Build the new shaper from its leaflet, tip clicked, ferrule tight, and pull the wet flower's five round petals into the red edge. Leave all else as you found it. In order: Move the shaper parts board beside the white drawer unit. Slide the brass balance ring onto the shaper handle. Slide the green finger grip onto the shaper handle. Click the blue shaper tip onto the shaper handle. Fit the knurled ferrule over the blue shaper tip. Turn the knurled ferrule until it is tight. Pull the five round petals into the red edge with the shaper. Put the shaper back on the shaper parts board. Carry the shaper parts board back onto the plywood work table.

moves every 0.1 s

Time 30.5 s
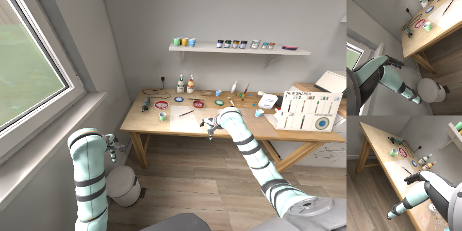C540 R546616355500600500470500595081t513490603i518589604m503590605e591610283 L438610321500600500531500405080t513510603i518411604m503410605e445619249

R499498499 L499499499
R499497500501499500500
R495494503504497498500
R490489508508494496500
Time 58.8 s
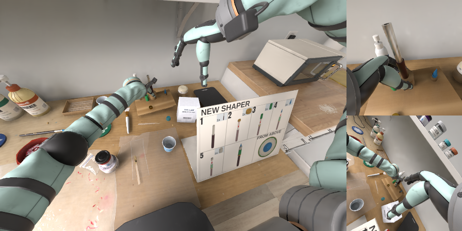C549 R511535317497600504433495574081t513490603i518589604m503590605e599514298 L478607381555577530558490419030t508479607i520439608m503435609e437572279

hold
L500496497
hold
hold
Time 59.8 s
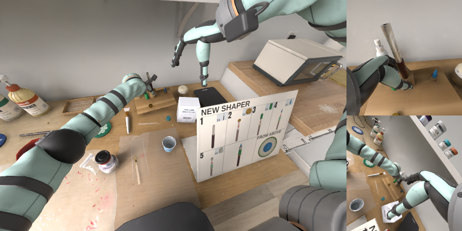C549 R511535317497600504433495574081t513490603i518589604m503590605e599514298 L478603381555578530558490419030t508479607i520439608m503435609e436569280

L500474498499500502500
L501470498499500503500
L501468499498500503500
L500467499498500503500
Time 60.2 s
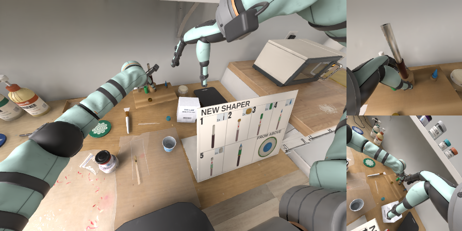C549 R511535317497600504433495574081t513490603i518589604m503590605e599514298 L478594381552580529558491419030t508479607i520439608m503435609e437563282

L500467498499500503500
L501467498499500503500
L501468496499500503500
L501471490499501503500
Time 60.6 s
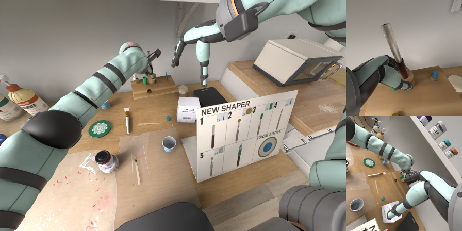C549 R511535317497600504433495574081t513490603i518589604m503590605e599514298 L479579381548584527559492419030t508479607i521439608m503435609e439555283

L500476481499502502500
L500485469499502501500e477508496
L500492460499503500500e471515493
L500497455499503500500e471519491
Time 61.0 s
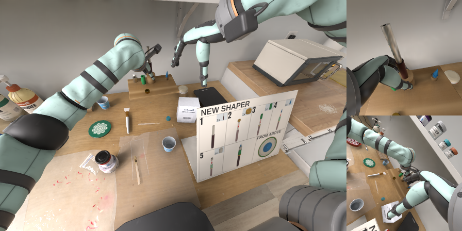C549 R511535317496600504433495574081t513490603i518589604m503590605e599514298 L479572369547585525556493418030t508479607i521439608m503435609e429558282

L501498453499503500500e474518490
L502499453499504500500e477516489
L501498453499504500500e479513489
L501499453499504500500e480510489
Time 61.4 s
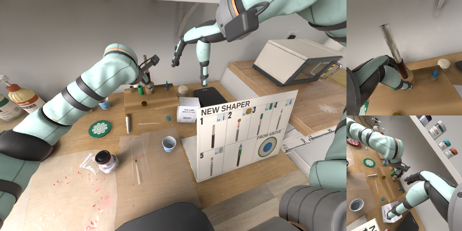C549 R511535317496600504433495574081t513490603i518589604m503590605e599514298 L480572349548585523553494415030t508479607i521439608m503435609e418566277

L501499453498504500500
L501499454498503500500
L501499455499503500500
L501498458499503500500
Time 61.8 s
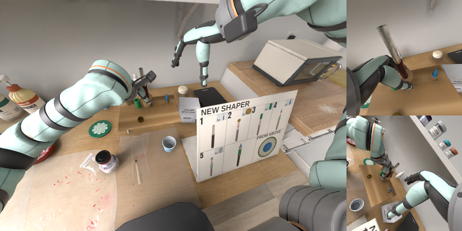C549 R511535317496600504433495574081t513490603i518589604m503590605e599514298 L481572330549585521549494413030t508479607i520439608m503435609e410568272

L501499462498503500500
L500499467498503500500
L500499471
L501499475499502500500
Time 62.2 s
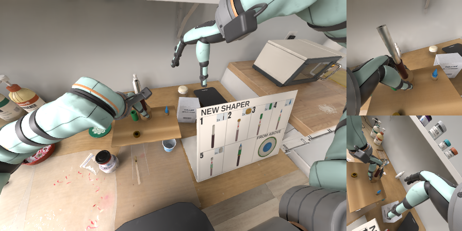C549 R511535317496600504433495574081t513490603i518589604m503590605e599514298 L481573317549585519546493411030t508479607i520439608m503435609e405567270

L501498480499502500500
L500498485
L500498490499501500500e499503499
L500498494e500504499
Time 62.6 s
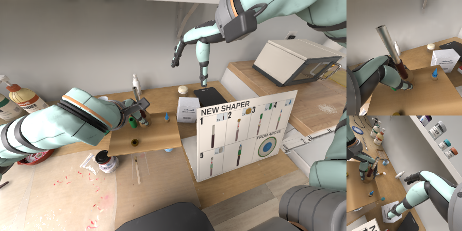C549 R511535317497600504433495574081t513490603i518589604m503590605e599514298 L481573309550585518544493410030t508479607i520439608m503435609e404566270

hold
hold
hold
R500496498 L500496498e497494499
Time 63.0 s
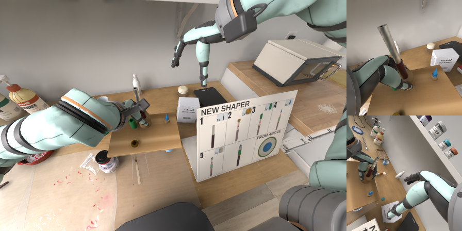C549 R511535317497600504433495574081t513490603i518589604m503590605e599514298 L481573309550585517544492410030t508479607i520439608m503435609e404566269

R500490497e499495500 L500490498e493476497
R500483496501500500500e499488498 L500482497e491462493
R500477496e500481496 L499475497501500500500e492457489
R500473496e499477495 L499471497e494456488
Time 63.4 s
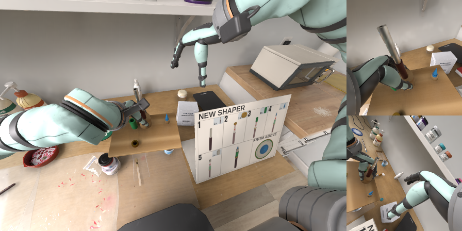C548 R510535319496600504433494574081t513490603i518589604m503590605e598515300 L480573312550585518544493410030t508479607i520439608m503435609e399557270

R500472498e498477495 L500470498e497458489
R500476500e499478495 L499475499e498466490
R499479500e499480496 L499479500e499473491
R499482499e499482497 L499481499e500477492
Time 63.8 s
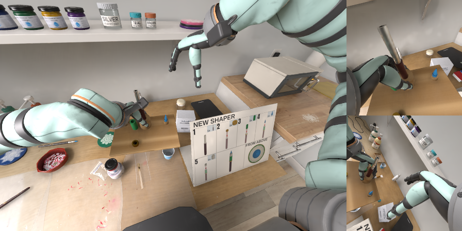C545 R508535325497600504433495574081t513490603i518589604m503590605e596516304 L478573318550585518544493410030t508479607i520439608m503435609e397553272

R500482499e500482496 L499481499e500478492
R500481499e500482496 L499480498e500477492
R500480499e499482497 L500479498e501476492
R499480499e499480497 L500479499e501475492
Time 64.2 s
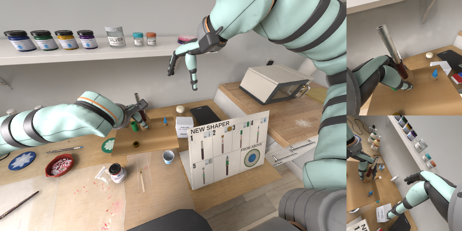C543 R506537330497600504432494574081t513490603i518589604m503590605e594518307 L477575322550585518544493411030t508479607i520439608m503435609e395552273

R499480499e499479496 L499479499e501475492
R499479499e499480497 L499479499e500475493
R499481500e499482497 L499481499499500500500e501476494
R499486500500500500500e500484498 L499485500e501480494
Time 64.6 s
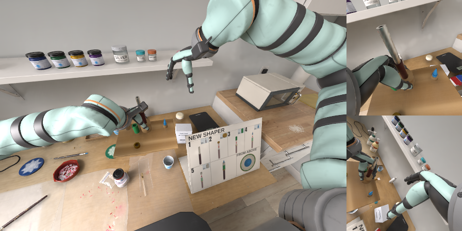C541 R505539335497600504432495574081t513490603i518589604m503590605e593519309 L475577327550585518544493411030t508479607i520439608m503435609e394551274

R500493500e500489499 L499491500e501487495
Le500495498
R500499499500500500500
R499498499
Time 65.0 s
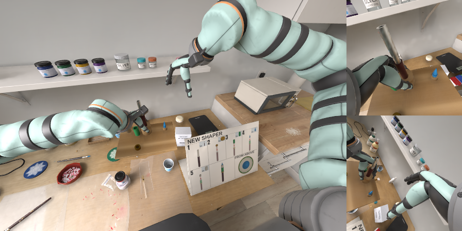C540 R504543337497600504432495573081t513490603i518589604m503590605e592521311 L474581329550585517544492411030t508479607i520439608m503435609e394552275

L500496499
hold
B498498500
B493492500
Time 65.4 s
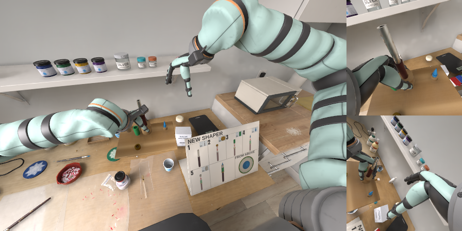C540 R504542337497600504432495574081t513490603i518589604m503590605e593520310 L475580329550585517544492411030t508479607i520439608m503435609e394552274

B485484500
B477476500
B470469501
L506496496 B464463501
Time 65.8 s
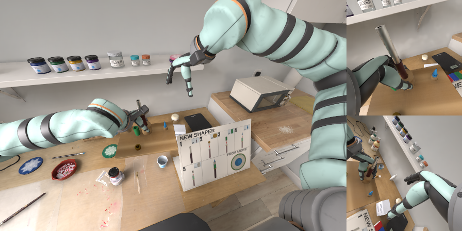C540 R505542336497600504432495574081t513490603i518589604m503590605e598520308 L476580328550585517544492411030t508479607i520439608m503435609e399551273

B459458500
B456455500
B456454501
B456454501
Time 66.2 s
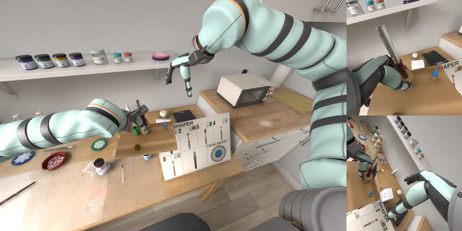C540 R504542337497600504432495574081t513490603i518589604m503590605e595520309 L475580329550585518544493411030t508479607i520439608m503435609e397552273

B457455501
B461459501
B465464500
B471470500
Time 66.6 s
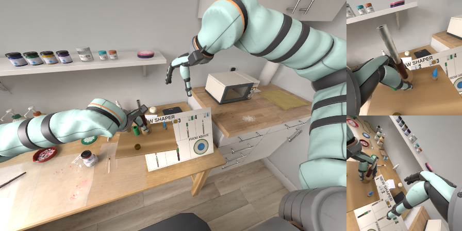C540 R504542337496600504432495573081t513490603i518589604m503590605e591520311 L474580329549585518544493411030t508479607i520439608m503435609e392552275

B478477500
B486485500
B494494500
B499496500
